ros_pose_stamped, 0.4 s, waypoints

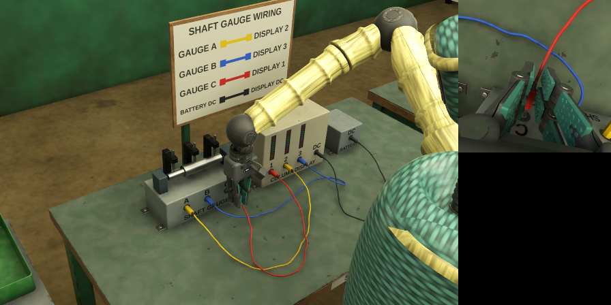R 645 -193 927, 2 -1 -100, 26 96 0, 12. Base. Camera -47 740 1869, 51 -65 -56, -78 -63 2
pose: {position: {x: 0.6448, y: -0.1932, z: 0.9265}, orientation: {x: 0.133, y: 0.991, z: -0.003, w: 0.013}}
gripper: {position: 0.0124}
base: {forward: 0.0000, left: 0.0000, turn_left: 0.000}

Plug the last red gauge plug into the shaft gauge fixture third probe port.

pose: {position: {x: 0.6636, y: -0.1987, z: 0.9257}, orientation: {x: 0.132, y: 0.991, z: -0.002, w: 0.014}}
gripper: {position: 0.0063}
